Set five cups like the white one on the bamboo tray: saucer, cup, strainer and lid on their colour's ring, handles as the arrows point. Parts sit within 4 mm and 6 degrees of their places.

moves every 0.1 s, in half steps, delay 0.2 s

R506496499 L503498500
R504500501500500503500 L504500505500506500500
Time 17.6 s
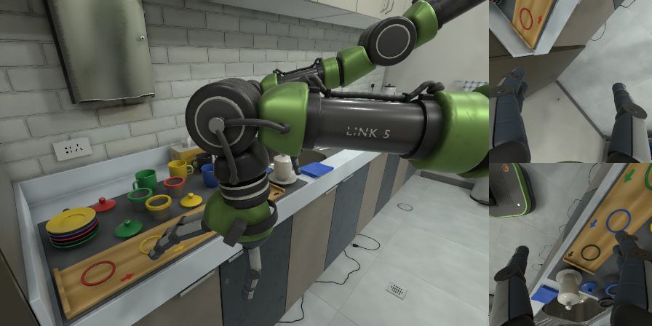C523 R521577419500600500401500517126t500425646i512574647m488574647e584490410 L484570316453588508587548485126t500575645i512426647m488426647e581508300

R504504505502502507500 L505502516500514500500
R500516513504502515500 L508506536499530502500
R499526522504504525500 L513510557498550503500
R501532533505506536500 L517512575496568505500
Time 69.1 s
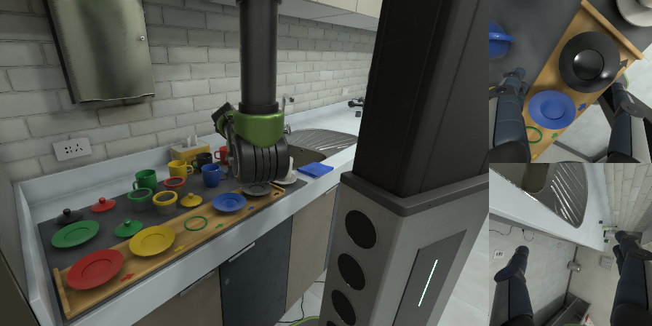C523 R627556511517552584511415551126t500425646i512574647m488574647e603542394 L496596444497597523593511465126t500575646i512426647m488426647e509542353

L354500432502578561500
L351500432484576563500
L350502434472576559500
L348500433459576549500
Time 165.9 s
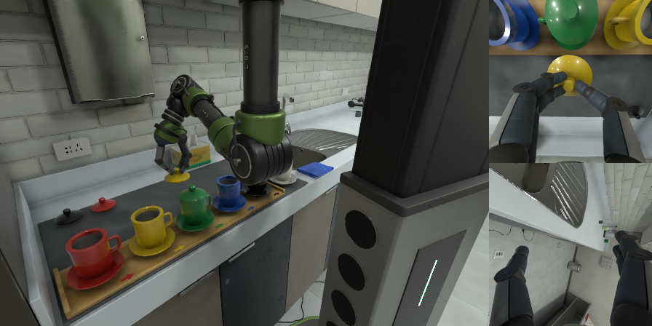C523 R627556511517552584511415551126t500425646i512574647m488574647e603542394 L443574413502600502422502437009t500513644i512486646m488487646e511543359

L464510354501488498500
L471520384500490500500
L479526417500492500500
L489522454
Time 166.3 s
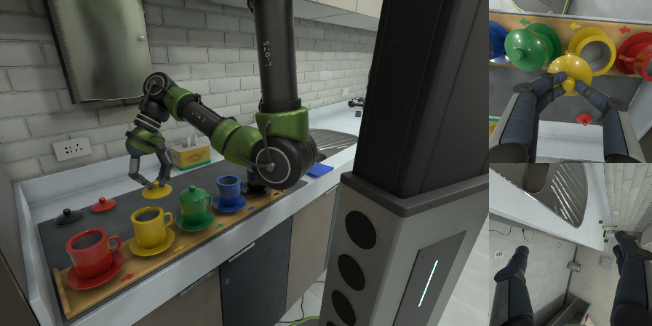C523 R627556511517552584511415551126t500425646i512574647m488574647e603542394 L437574387503600503427505431009t500513644i512486646m488487646e521541357

hold
L499504492
hold
hold
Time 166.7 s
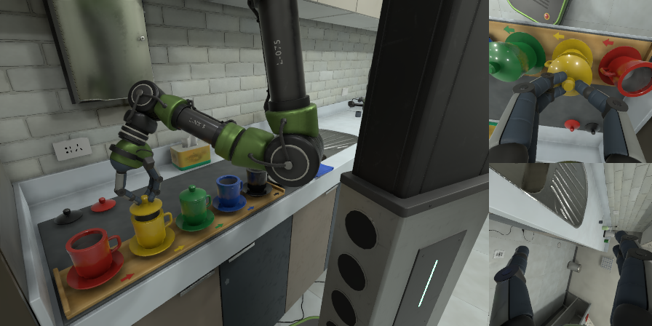C523 R627556511517552584511415551126t500425646i512574647m488574647e603542394 L435577379503600504429505430009t500513644i512486646m488487646e524541358

hold
L500510500
L502520501
L502526501
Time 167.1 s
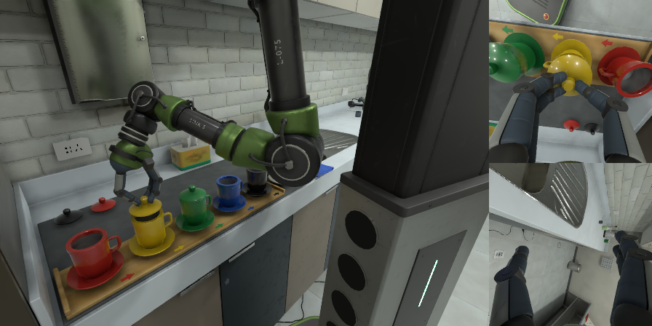C523 R627556511517552584511415551126t500425646i512574647m488574647e603542394 L435577379503600503429505429009t500513644i512486646m488487646e524541358

L500524500t500492497i500507497m500508496
L501518498t500497499i500503499m500503499
L501510498t500501500i500499500m500499500
Lt500502500i500498500m500498500
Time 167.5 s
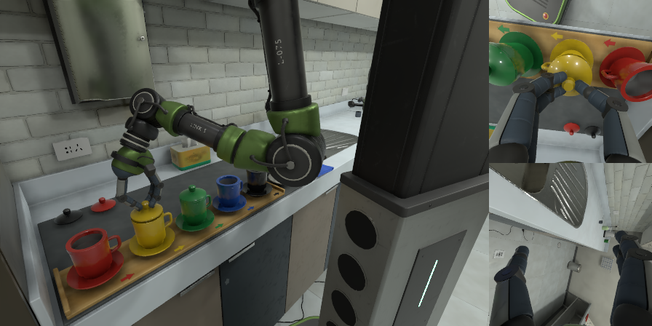C523 R627556511517552584511415551126t500425646i512574647m488574647e603542394 L435581379503600503429505430010t500514644i512486646m488487646e524541358

Lt500503500i500497500m500497500
Lt500504500i500496500m500496500
L501496498t500504500i500495500m500494500
L501486498t500510500i500490500m500489500
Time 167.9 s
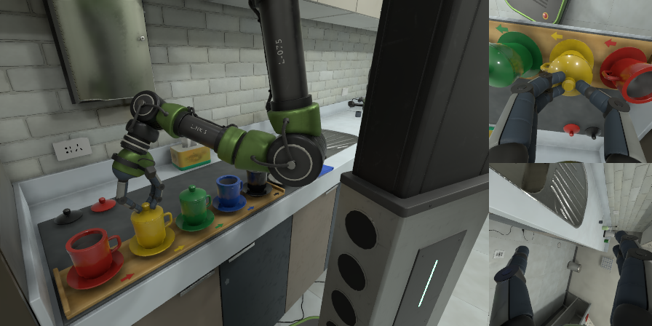C523 R627556511517552584511415551126t500425646i512574647m488574647e603542394 L435582379503600503429505430017t500517644i512483646m488484646e524541357

L500472500t500509501m500491500
L494460505
L483454513500502500500
L459464532499506502500
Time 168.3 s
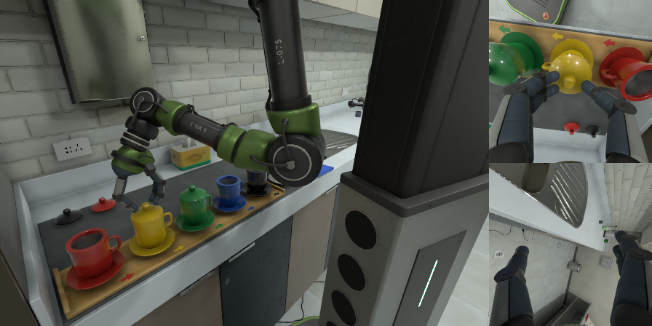C523 R627556511517552584511415551126t500425646i512574647m488574647e603542394 L435579379503600503429505430035t500527645i512474646m488474646e524541358

L435478554499508502500t500501500
L408490577499512502500
L389496592499514502500
L379502600499514502500
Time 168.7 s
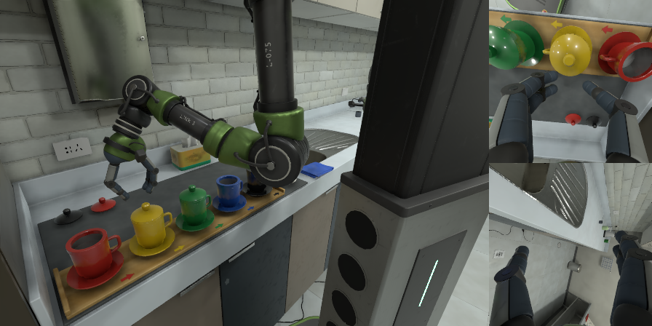C523 R627556511517552584511415551126t500425646i512574647m488574647e603542394 L426574387503600503426504432037t500528645i512473646m488473646e512543362

L377508603499514502500
L378526604499516502500
L379546602499516504500
L383570600499514504500
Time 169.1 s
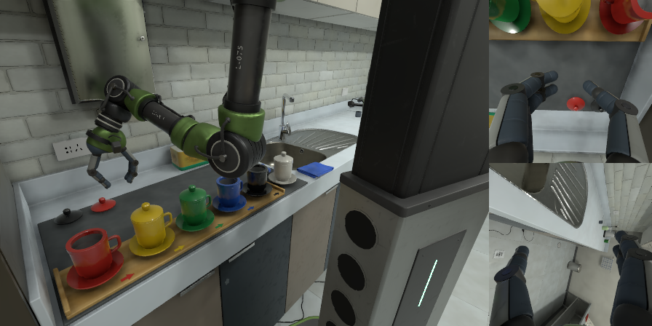C523 R627556511517552584511415551126t500425646i512574647m488574647e603542394 L405576404503600501421503439038t500528645i512473646m488473646e490542374

L388586594499514504500
L395596589500514503500
L404594583500512503500
L424576566502510504500
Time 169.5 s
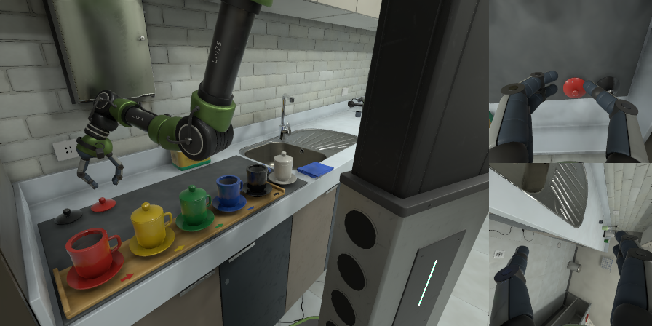C523 R627556511517552584511415551126t500425646i512574647m488574647e603542394 L385589421502600499416501446038t500528645i512473646m488473646e472536385

L448554546
L473530523
L491512508502502501500
hold
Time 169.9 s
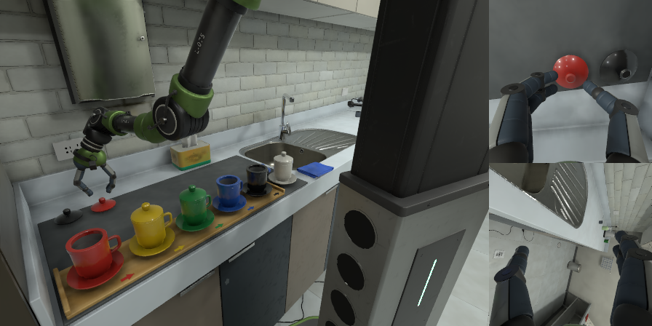C523 R626556511517552584511415551126t500425646i512574647m488574647e603542394 L374600430501600499414500450038t500528645i512473646m488473646e461528393

hold
hold
hold
hold
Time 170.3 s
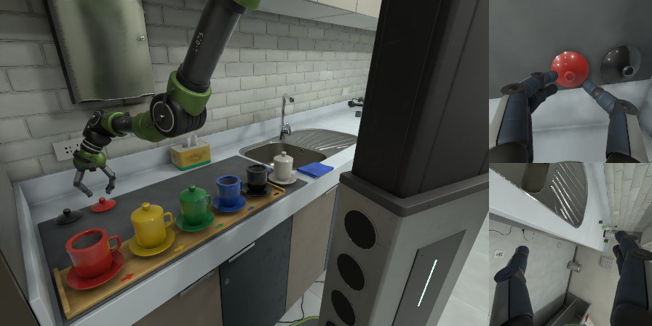C523 R627556511517552584511415551126t500425646i512574647m488574647e603542394 L374600430500600500413500450038t500528645i512473646m488473646e460528394

hold
L503498500
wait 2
L503516500
L503534500
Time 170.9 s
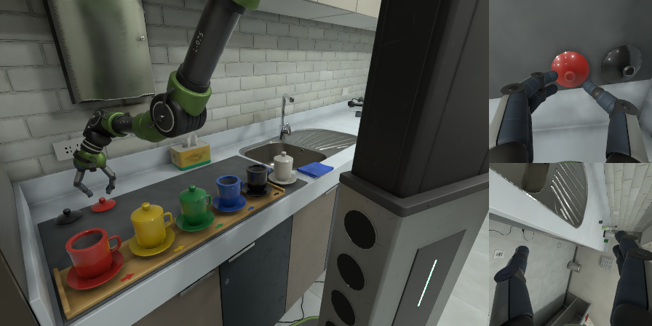C523 R627556511517552584511415551126t500425646i512574647m488574647e603542394 L374601430500600500413500450038t500528645i512473646m488473646e460528394

L504542498
L504538498t500496500i500503500m500504500
L502524497t500488500i500511500m500512500
Lt500488500
